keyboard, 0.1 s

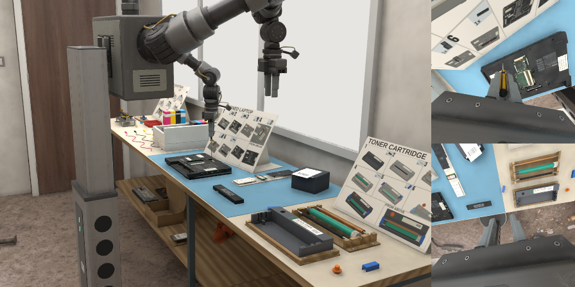R 195 216 1611, 0 100 0, 48 0 -88, 30. L -20 504 2244, -1 100 0, -21 0 -98, 14. Base. Camera 1457, 0 24 97, 100 0 0

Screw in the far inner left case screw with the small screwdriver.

L> a1 w1 e12 x14
